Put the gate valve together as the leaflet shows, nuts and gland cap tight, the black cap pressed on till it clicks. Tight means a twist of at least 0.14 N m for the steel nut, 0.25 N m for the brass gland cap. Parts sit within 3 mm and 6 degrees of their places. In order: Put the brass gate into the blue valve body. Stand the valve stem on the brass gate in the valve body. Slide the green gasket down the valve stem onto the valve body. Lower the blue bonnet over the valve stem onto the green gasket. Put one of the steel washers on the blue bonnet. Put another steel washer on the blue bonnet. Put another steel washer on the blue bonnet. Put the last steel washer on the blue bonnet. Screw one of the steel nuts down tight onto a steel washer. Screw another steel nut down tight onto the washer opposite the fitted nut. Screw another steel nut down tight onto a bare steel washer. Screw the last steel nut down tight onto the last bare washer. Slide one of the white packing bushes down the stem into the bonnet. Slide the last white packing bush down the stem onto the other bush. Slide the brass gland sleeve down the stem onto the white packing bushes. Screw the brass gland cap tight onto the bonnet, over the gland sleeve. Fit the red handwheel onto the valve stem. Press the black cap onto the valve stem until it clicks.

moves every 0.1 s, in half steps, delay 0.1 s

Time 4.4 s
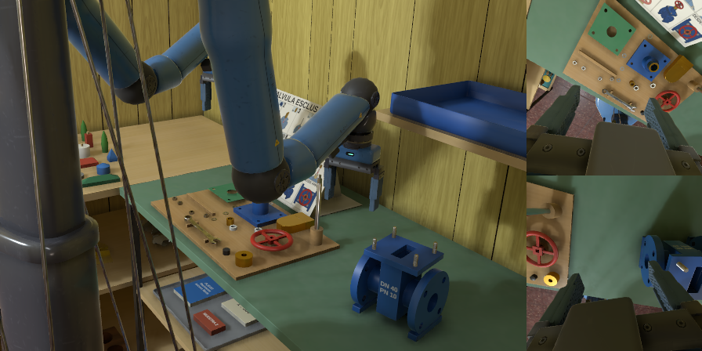C522 R551636547500600500584500446094e502596487 L476612639500600500584500446094e432579577

hold
R500488500501500499500 L500496500506500497500
R500468500506500494500 L501488501513500490500
R499462499508500494500 L500478500517500488500
R499470499506500497500 L499468499518500487500
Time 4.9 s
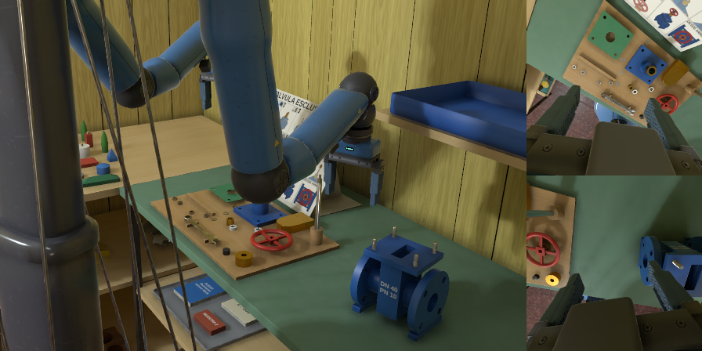C522 R551630548503600504584499446094e501597487 L477610639505600508584500446094e430581574

R499482499501500499500 L499470499513500490500
R500492500501500499500 L499478499
L500488500499500501500
hold
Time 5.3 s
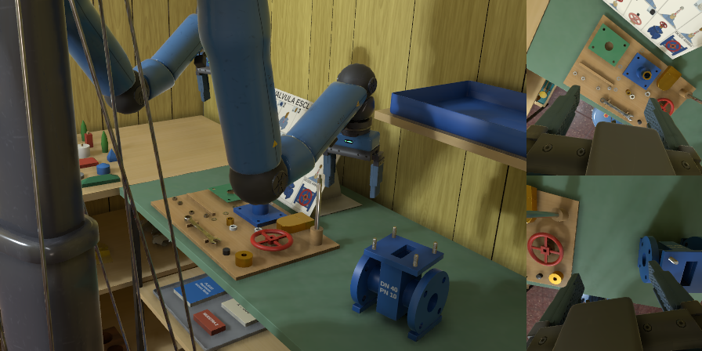C522 R551628547504600505584499446094e501597486 L476605639509599513584499446094e429582573

hold
hold
hold
hold
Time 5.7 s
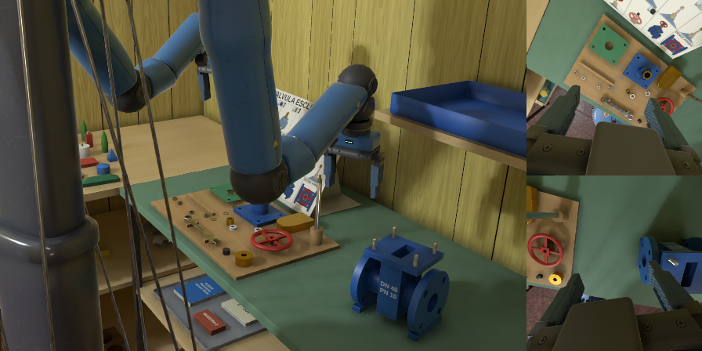C522 R551628547504600505584499446094e501597486 L476605639509599513584499446094e429582573

hold
hold
L499498499
hold
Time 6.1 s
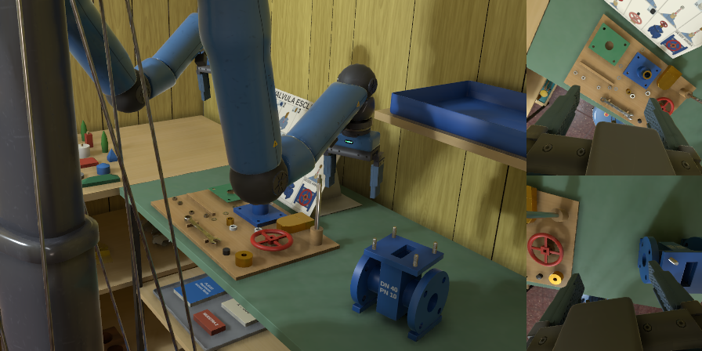C522 R551628547504600505584499446094e501597486 L476605639509599513584499446094e429582573

hold
hold
B500500497
B499501491
B497502481
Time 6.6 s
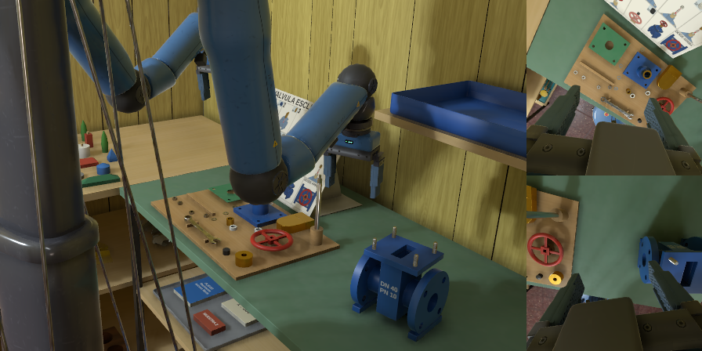C522 R551628547504600505584499446094e501597486 L477605638509599513584499446094e429582573

L501500499 B496503472
B495503463
B494504454
B493505447
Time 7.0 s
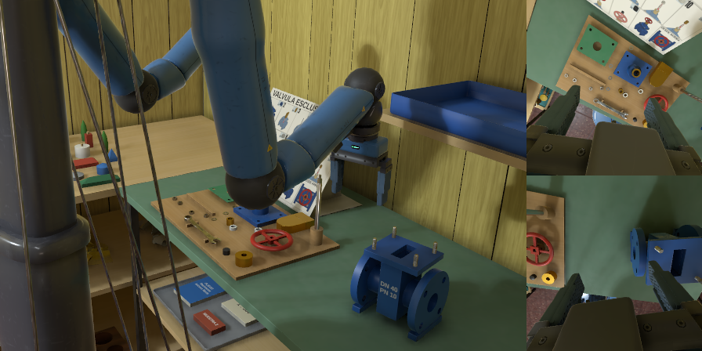C522 R555628534504600504578499438094e498597477 L490605633510599511578499438094e437582572

B492505440
B491506434
B490507429
B490507425
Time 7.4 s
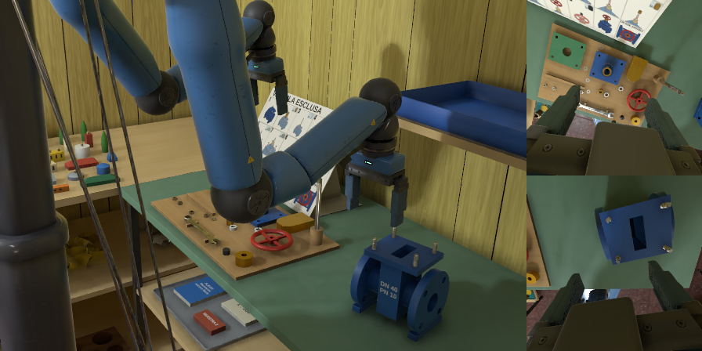C522 R558628513505600504567499426094e493597467 L509605620512599510567499426094e447582569

B490507422
B490508420
B489508421
B490507422
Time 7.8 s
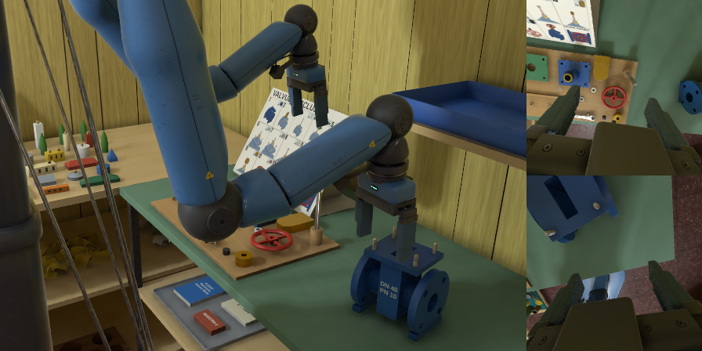C522 R555628481506600503548500412094e482597451 L534605596514599507548499412094e461582562

B490507423
B490507426
B491507430
B492506435
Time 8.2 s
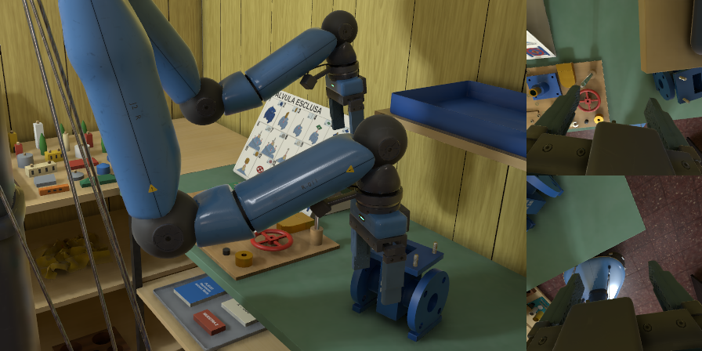C522 R546628450506600501526500403094e468597439 L552605568515599503526499403094e473582551

B492505441
B493504448
B494504456
B495503465
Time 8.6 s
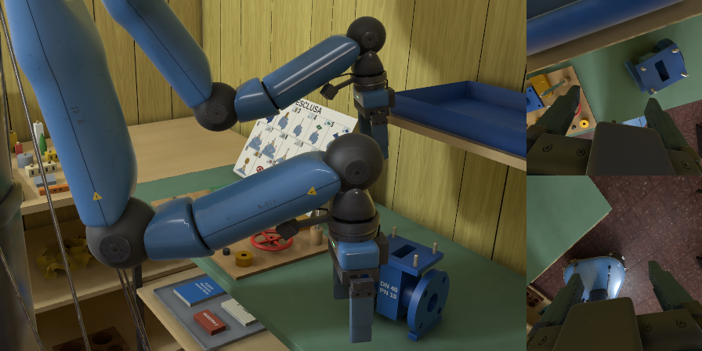C522 R533628429506600500507500400094e455597432 L561605543515599501508499400094e481582542

B496503473
B498502483
B499501492
hold
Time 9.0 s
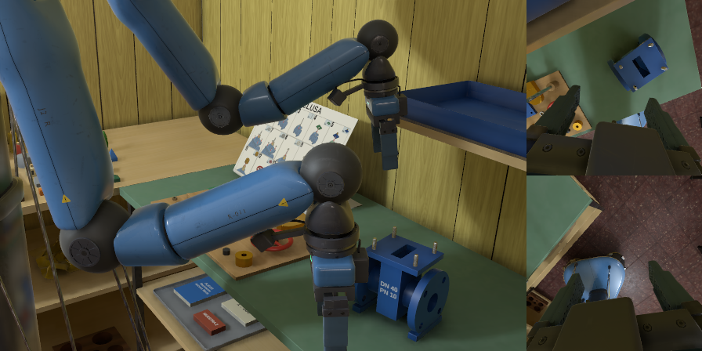C522 R526628420506600499499500400094e448597430 L564605531515599499499499400094e483582536

hold
hold
hold
R507498527513504495500 L484512520499498496500
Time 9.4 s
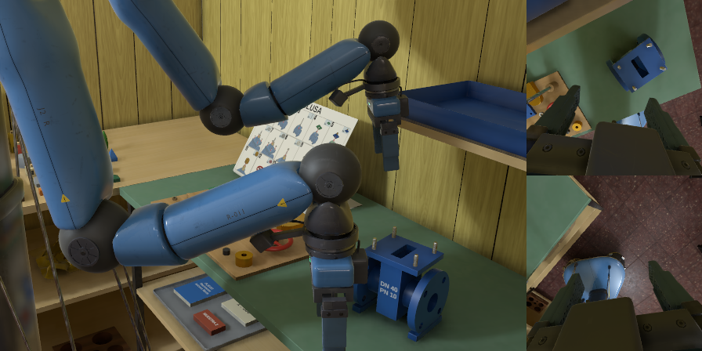C522 R526628420506600499498499400094e448597430 L564605531515599499499499400094e484582536

R517496560530510488500 L467530543499494494500
R523492585545516483500 L449546568500488500500
R529488600556522478460 L436558584500484508500
R532486603564524476460 L430564590499484511500
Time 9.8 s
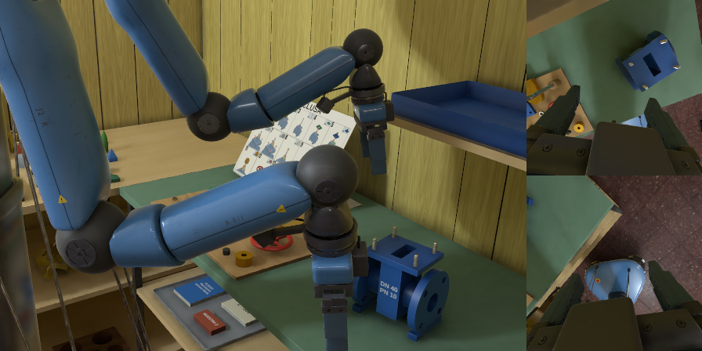C522 R530627434517596523491525404094e445597430 L556613542516599500505499400094e472589542

R531484599566522475460 L430564590498482509472
R531482593567522473460 L432562591500480506500
R530480589567524473460 L431562589501480506500
R530480587568524475464 L430564590501480506500
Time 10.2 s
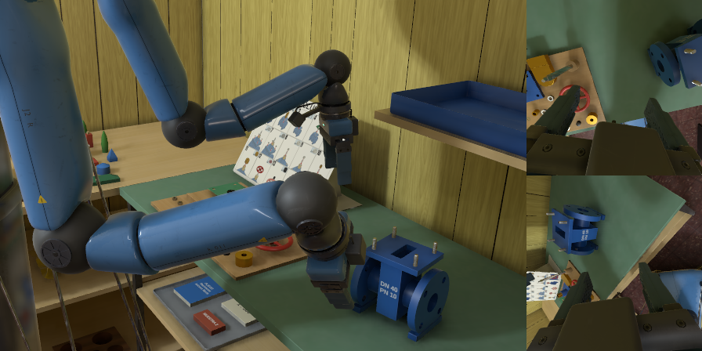C522 R536624453537574556485564425061e438598431 L542625560511599500517498402090e462593546

R528478588566522475500 L430564592500480506500
R527478584562522476500 L432564593500480506500
R528480578558522477500 L439566594500480506500
R525482568549520480500 L455570594499480504500
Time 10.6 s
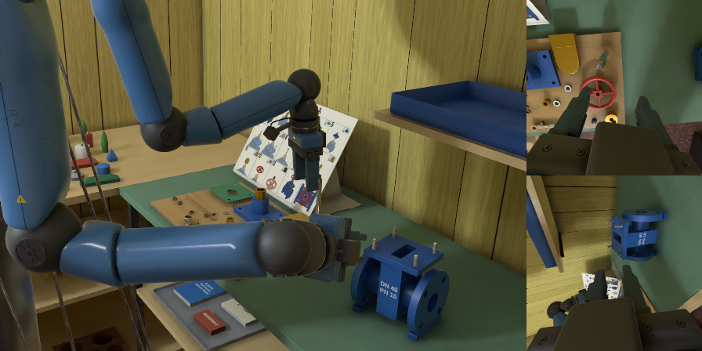C522 R543620472558533575490594467025e429598432 L527639580506600500532498405066e452596548

R520488557539516484500 L475574597501480504500
R514492540527510491500 L505574594501482506500
R511496526517506494500 L531570585501484506500
R505498513 L548556568501486504500
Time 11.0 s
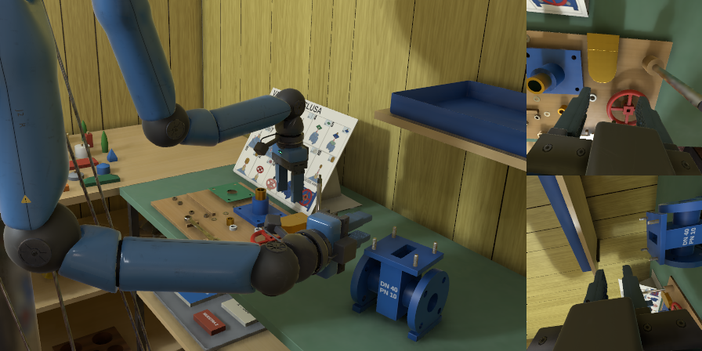C522 R547617484568504573499600496025e429598432 L521656600502600500546499411066e454594555

R501498504 L551540549500490502500
L542522529502494500500
L529510516502496500500
L516504506
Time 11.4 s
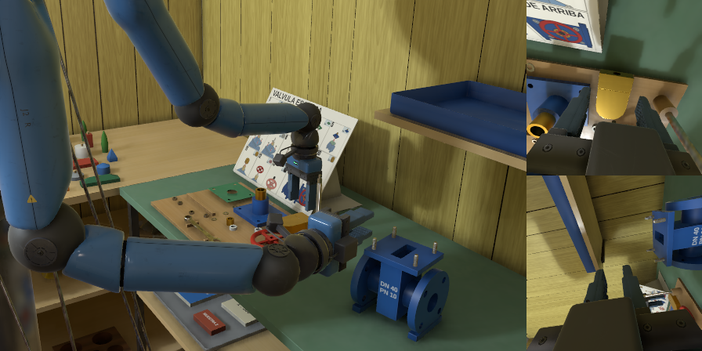C522 R548617486569500572500600500025e430598432 L530666612500600500553500415066e468587566

hold
hold
hold
hold
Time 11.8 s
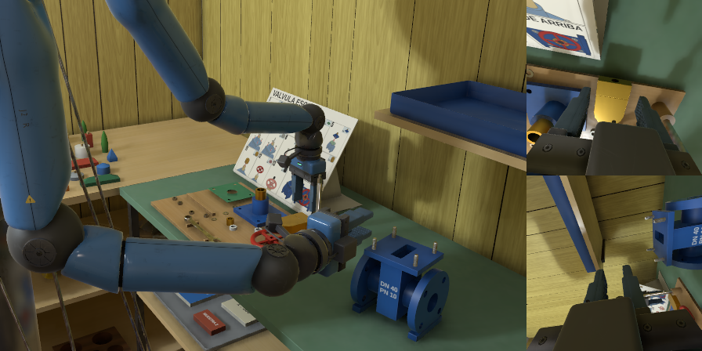C522 R548617486569500572500600500025e430598432 L532667613500600500554500416066e470585568

hold
R500500500 L502498500
hold
L502500500
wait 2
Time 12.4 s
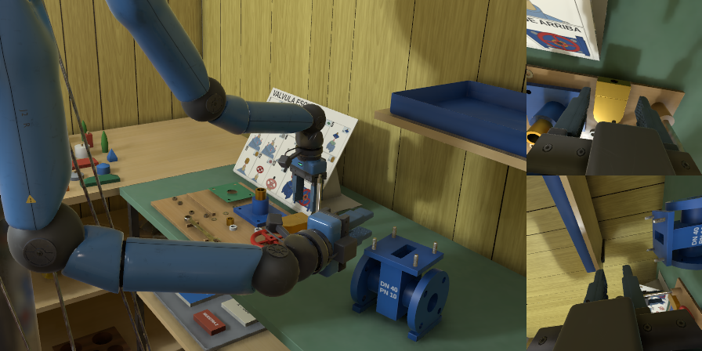C522 R548617486569500572500600500025e430598432 L533667613500600500554500416066e471585568

hold
R500504500 L500502500
R500514500e498516500 L500514500e500516500
R500524500e498528500 L500524500e500528500
R500524500e498528499 L500524500e498528499
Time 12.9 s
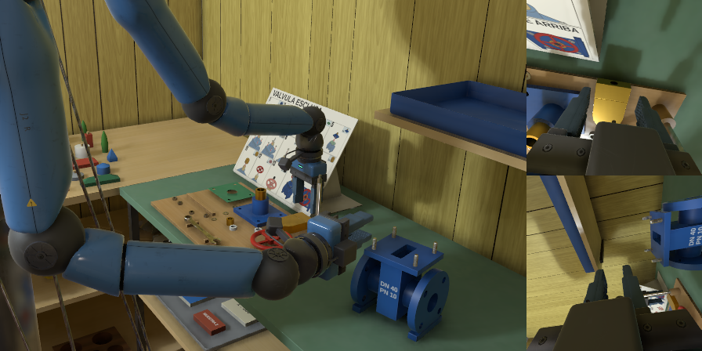C522 R548620486569500572500600500025e430602432 L533670613500600500554500416066e471588568

L500512500
hold
hold
hold
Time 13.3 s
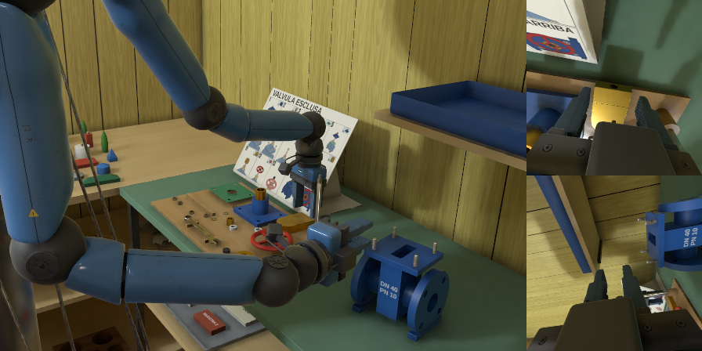C522 R548621486569500572500600500025e430603432 L533671613500600500554500416066e471590568

hold
L498512500
L496526501
L496530501
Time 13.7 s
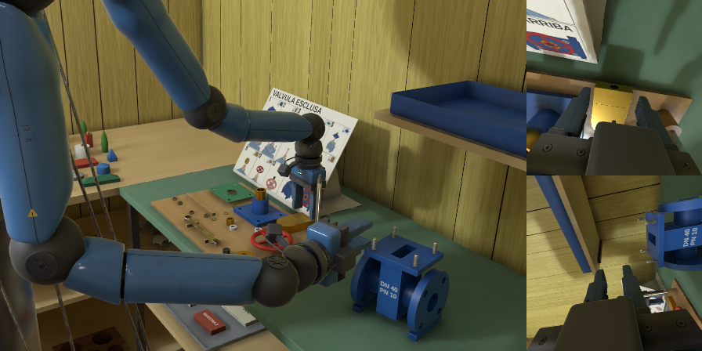C522 R548621486569500572500600500025e430603432 L532674613500600500554500416066e471589568

R498500500 L498526500
L500522500500498500500
L500518500500498500485
L500510500
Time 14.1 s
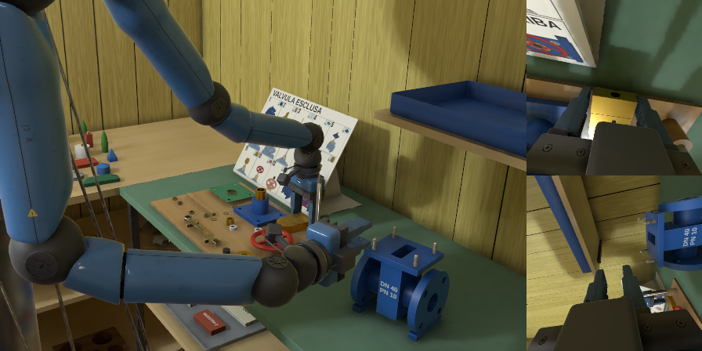C522 R548621486569500572500600500025e430603432 L532679613500600500554500416066e474587570

hold
hold
hold
hold
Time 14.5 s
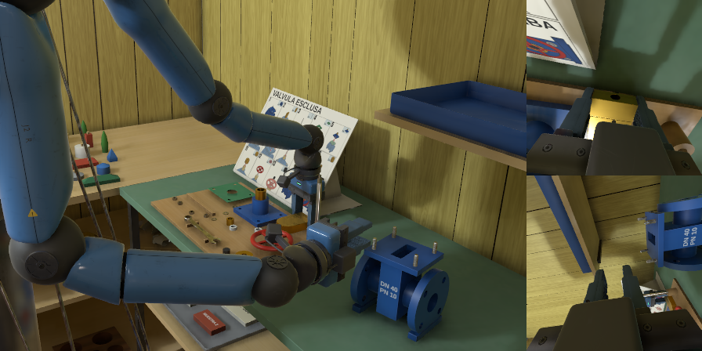C522 R548621486569500572500600500025e430603432 L532680613500600500554500416058e474587570

L500494498
L500472498
L500444500500500500490
L500414502
L500390500
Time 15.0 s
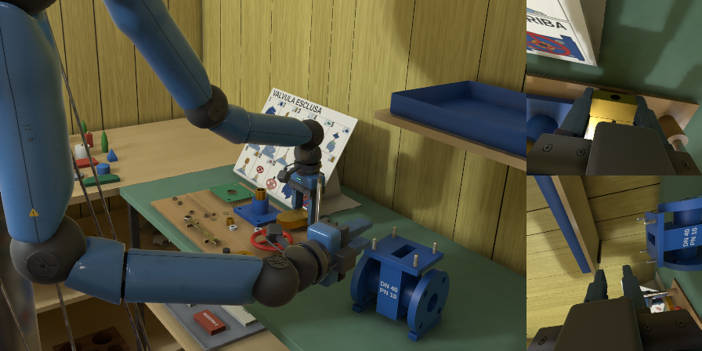C522 R548622486569500572500600500025e430603432 L532675613500600500554500416058e471590568

L500382500
L500386498500502498500
L504390493499504494500
L510392483497508486500
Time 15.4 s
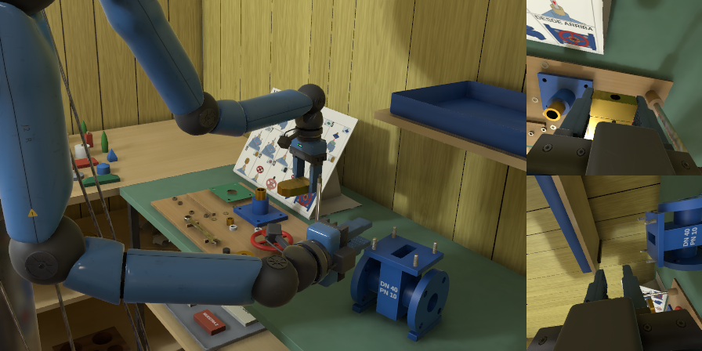C522 R548621486569500572500600500025e430603432 L532651613501600500554500416058e467592565

L523402459496516476500
L531416435496522466500
L539430416496526460500
L543444409496528458500
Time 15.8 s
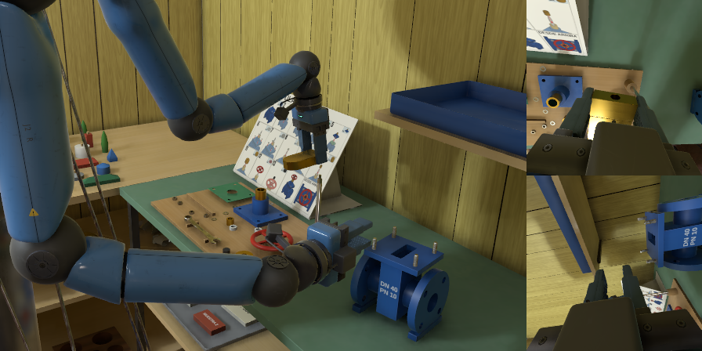C522 R548621486569500572500600500025e430603432 L538629602522597496541487410058e461596559

L545454406496528458500
L543462409495528456500
L543464409495528456500
L541464409495528456500
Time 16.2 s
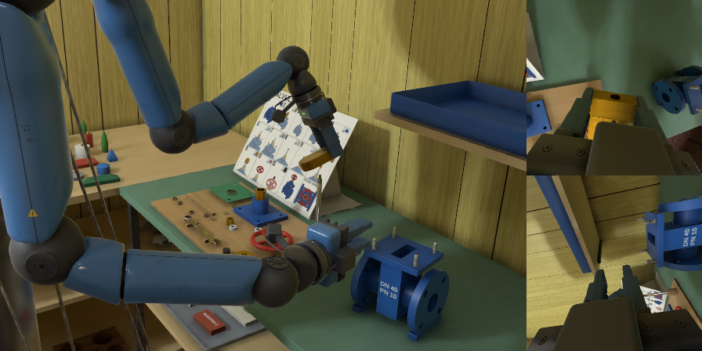C522 R548621486569500572500600500025e430603432 L547620582551585486515476404058e452600552

L539464410495528456500
L537466410493528456500
L537470408493528456500
L537474408495526456500
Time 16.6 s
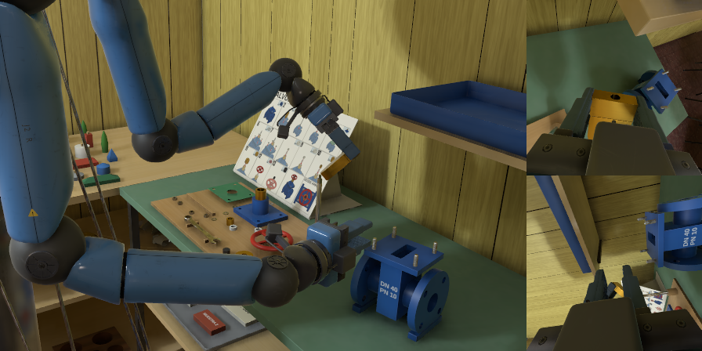C522 R548621486569500572500600500025e430603432 L556614562571564470485472405058e445602546

L535482409495526456500
L535488407495528456500
L534498405495528456500
L536506403495526456500
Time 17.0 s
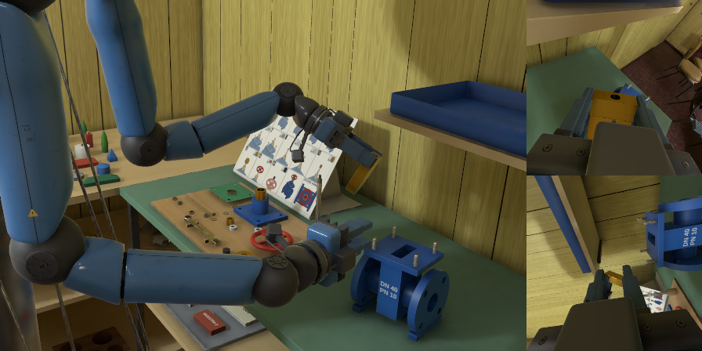C522 R548621486569500572500600500025e430603432 L563611544580541455461477411058e443602544

L534520405496526458500
L531532408496524460500
L526536421496520466500
L521534437498516474500
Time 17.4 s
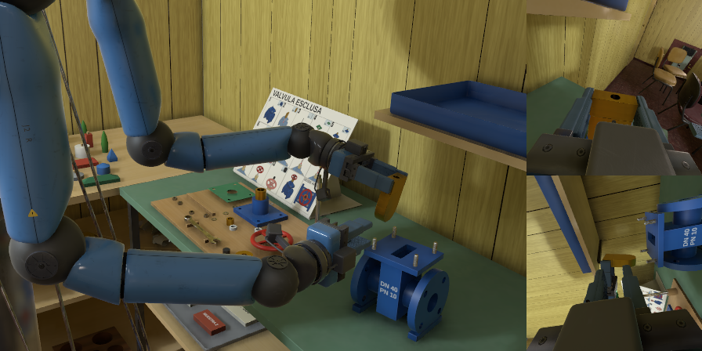C522 R548621486569500572500600500025e430603432 L571617520577510437437493423058e449601543

L516526457500512482500
L510516473499508488500
L503506487
hold
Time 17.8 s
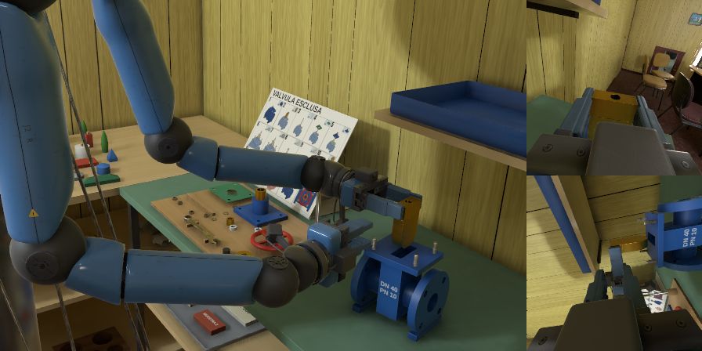C522 R548622486569500572500600500025e430603432 L575622512572500431431500428058e456600543

hold
hold
hold
hold
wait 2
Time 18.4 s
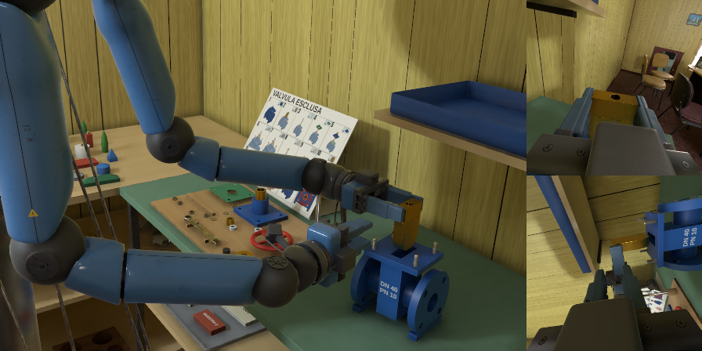C522 R548622486569500572500600500025e430603432 L575623512572501431431500428058e456600543

L498498499
L498502499
L500506500
L500506500
L498508500498500499500
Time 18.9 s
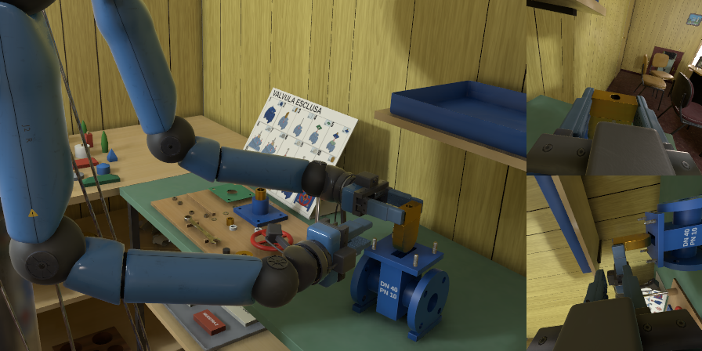C522 R548621486569500572500600500025e430603432 L575624512572501431431500428058e456600543

L498508499
L498506500
L498506500
L500508500
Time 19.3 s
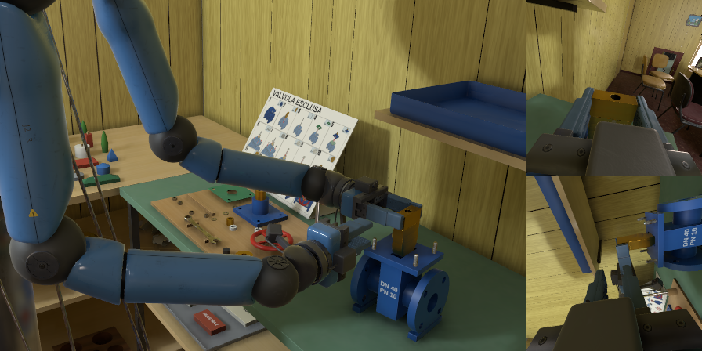C522 R548621486569500572500600500025e430603432 L575627512572500431431500428058e457599543

L500508498
L498506499
L498508500
L498508500
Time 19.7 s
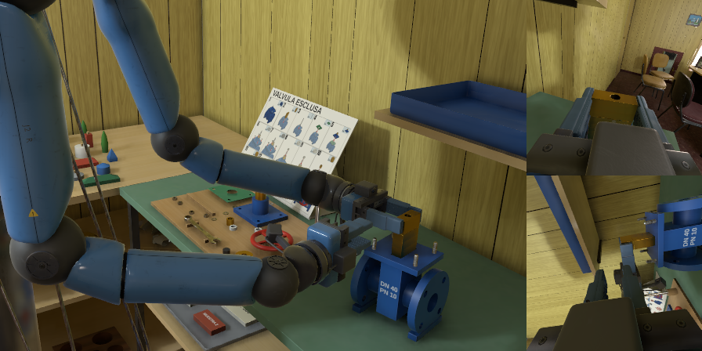C522 R548622486569500572500600500025e430603432 L575629512572500431431500428058e459599543

L498508500500500498500
L498508500
L500506500
L500506498
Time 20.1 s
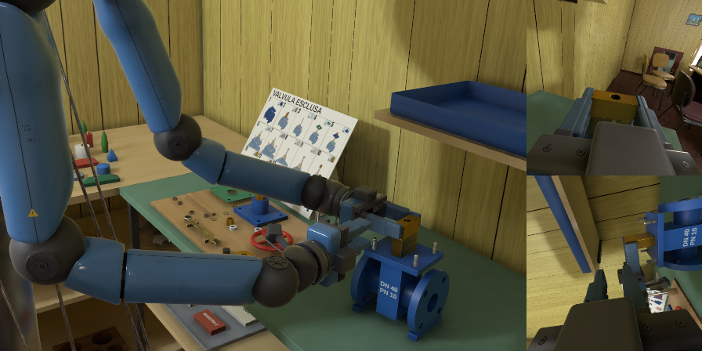C522 R548621486569500572500600500025e430603432 L575632512572499431431500428058e460599543

L498506499
L498508499
L498508499
L498504500
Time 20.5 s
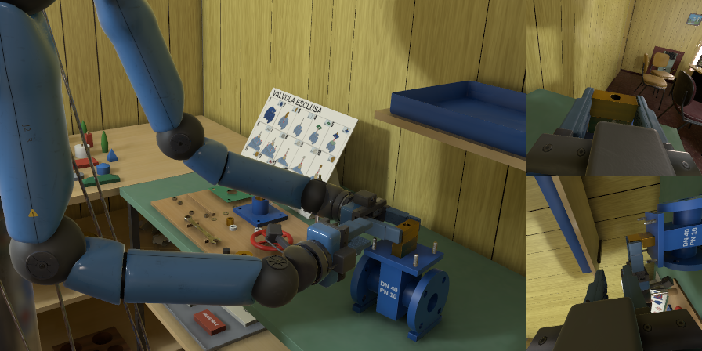C522 R548621486569500572500600500025e430603432 L575634512572499431431500428058e461598543

L498500500
hold
hold
L500496498500500500509
hold
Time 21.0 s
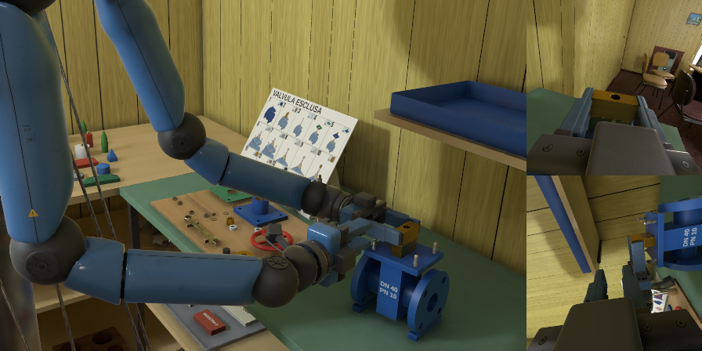C522 R548621486569500572500600500025e430603432 L575635512572500431431500428058e462598544

hold
L498498500500500498510
hold
hold
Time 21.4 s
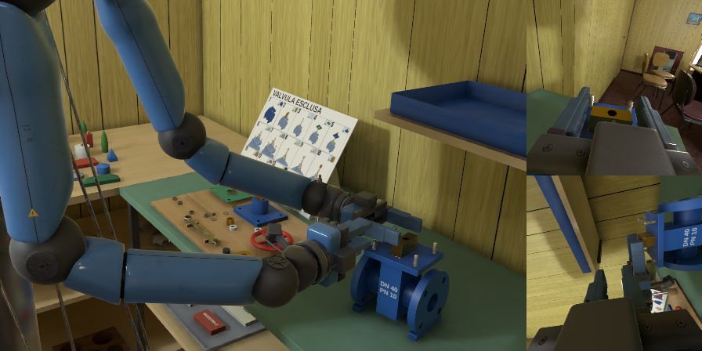C522 R548621486569500572500600500025e430603432 L575634512572499431431501428068e462598544

hold
L499498502500500502500
L494484516504498507500
L484470535508494515500
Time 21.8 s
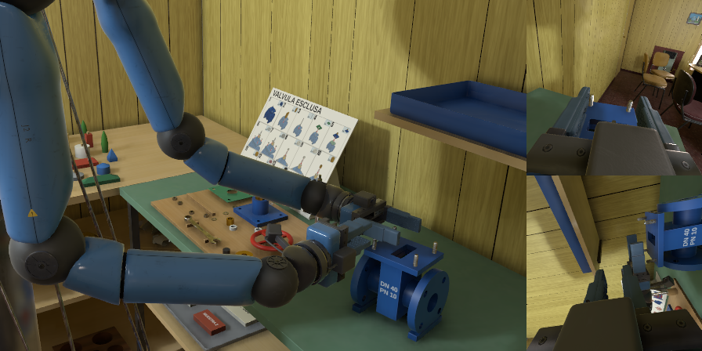C522 R548622486569500572500600500025e430603432 L574633513572502431431500428068e459599544

L469476559515490529500
L461488582522486540497
L458494595526484547500
L459498599530482552500
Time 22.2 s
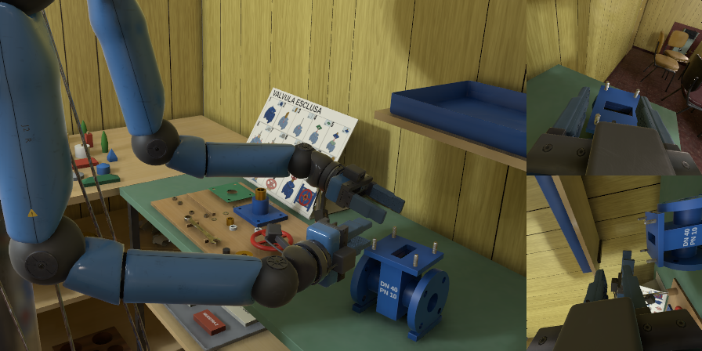C522 R548621486569500572501600500025e430603432 L567630527574527439438494422068e448602544

L457500601533480558500
L454498604533478560497
L449496610534476562500
L445494611536478563497
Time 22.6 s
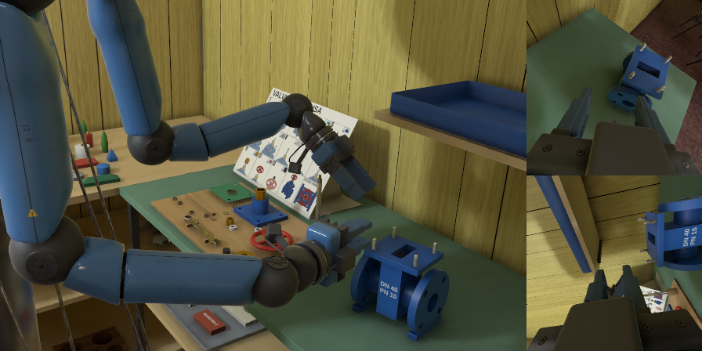C522 R548621486569500572500600500025e430603432 L557629550561569462455492411062e446602545

L443492611536480563500
L443488609533480560497
L446486598528482553500
L454488581521486542497
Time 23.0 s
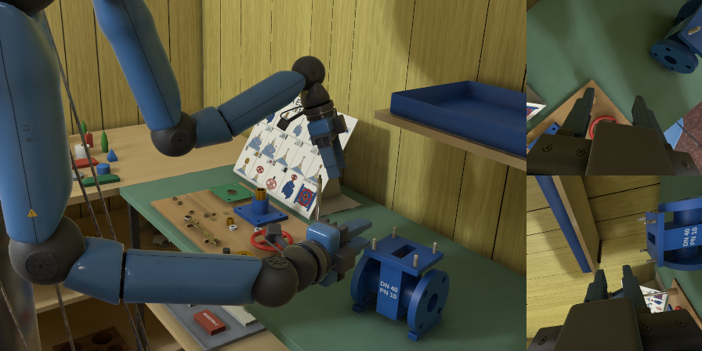C522 R548621486569500572500600500025e430603432 L543626576524597494474500403056e460598551

L466490562516490531500
L477492541511496520497
L485496522505498513500
L494498508501500506497
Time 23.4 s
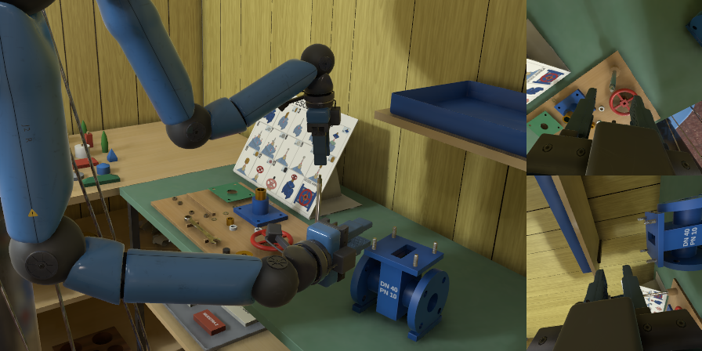C522 R548621486569500572500600500025e430603432 L538625586509600503479504402050e464596554

hold
L500500500500500500497
L500500500
L500500500500500500497
